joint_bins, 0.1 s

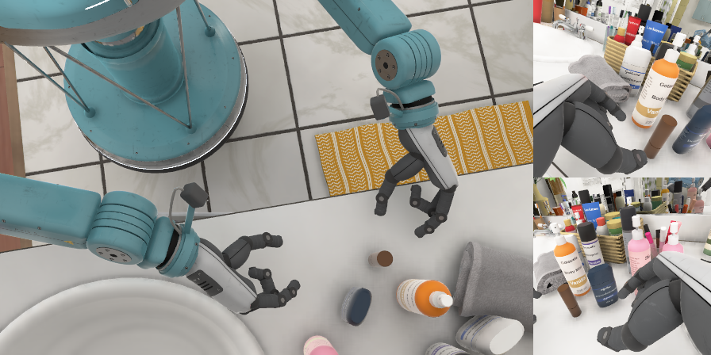R joints 66 -2 -77 69 33 -33 86, 537 224 103, -14 75 -65, 98 18 0, 30, tips 15 16 124, 15 77 125, 6 43 75. L joints -1 14 28 110 42 -46 43, 504 403 66, 64 -53 -56, -64 -77 0, 30, tips 15 -16 124, 15 -78 125, 6 -44 74. Torso joints 242. Camera 547 215 863, -17 1 -99, 19 98 -2

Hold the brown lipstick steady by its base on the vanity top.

128 128 128 128 128 128 128 79 128 128 128 128 128 128 128 128 128 128 128 128 128 128 128 128 79 128 128 128 128 128 128 128 128 128 128
